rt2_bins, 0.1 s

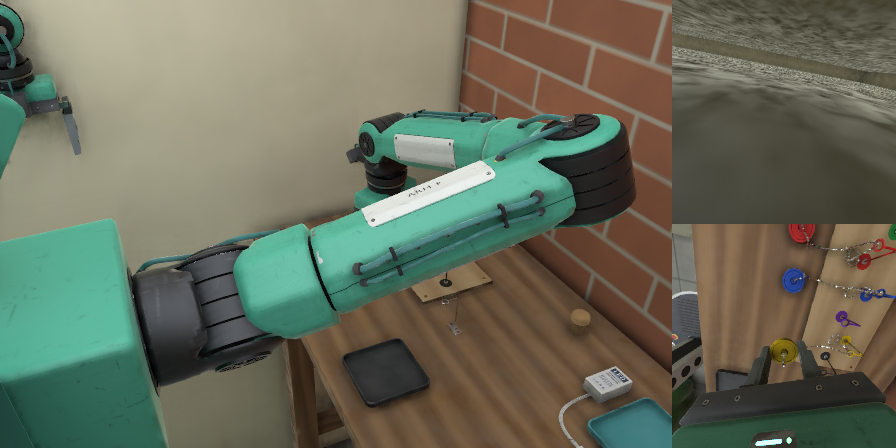R 344 -577 102, -1 0 -100, 37 -93 0, 38. L 576 -48 293, 0 0 -100, 0 -100 0, 110. Camera -412 -194 709, 78 -30 -55, -38 -93 -3

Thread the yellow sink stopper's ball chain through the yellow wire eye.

0 128 128 114 128 128 143 180 128 128 128 128 128 128 0
